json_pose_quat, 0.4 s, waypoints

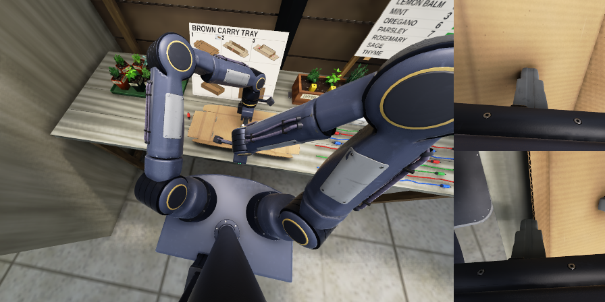R 286 -1 45, 28 0 -96, 96 0 28, 0. L 430 -2 15, -33 0 -94, -94 1 33, 0. Base. Camera 26 11 642, 39 7 -92, 18 -98 0
{"right": {"position": [0.286, -0.001, 0.045], "rotation": [0.098, 0.699, 0.702, 0.099], "gripper": 0.000}, "left": {"position": [0.430, -0.002, 0.015], "rotation": [0.120, 0.694, -0.700, -0.119], "gripper": 0.000}, "base": [0.000, 0.000, 0.000]}

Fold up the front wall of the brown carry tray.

{"right": {"position": [0.329, -0.001, 0.047], "rotation": [0.109, 0.697, 0.700, 0.110]}, "left": {"position": [0.427, -0.001, 0.003], "rotation": [0.123, 0.694, -0.698, -0.124]}, "base": [0.000, 0.000, 0.001]}
